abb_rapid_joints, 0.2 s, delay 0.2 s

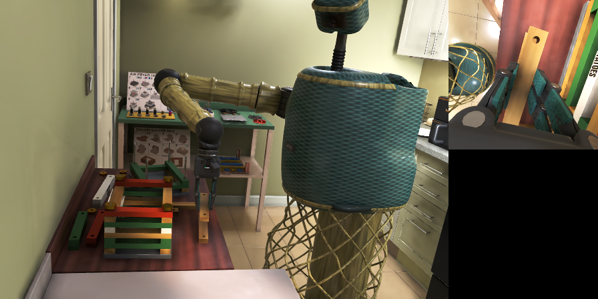R joints 96 27 80 123 85 72 26, 552 84 95, 6 17 -98, 94 -34 0, 27. Torso joints 672. Base. Camera 990 1165 626, -40 -87 -29, -92 39 9
MoveAbsJ [95.7,27.5,79.5,123.4,85.1,71.5,26.3], vmax, fine, tool0;
g_MoveTo 27.3;
Set_torso [672.4];
Set_base [0.0,0.0,0.0];

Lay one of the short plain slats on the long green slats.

MoveAbsJ [101.4,32.3,83.1,125.3,91.7,75.3,36.1], vmax, fine, tool0;
g_MoveTo 0.0;
Set_torso [675.8];
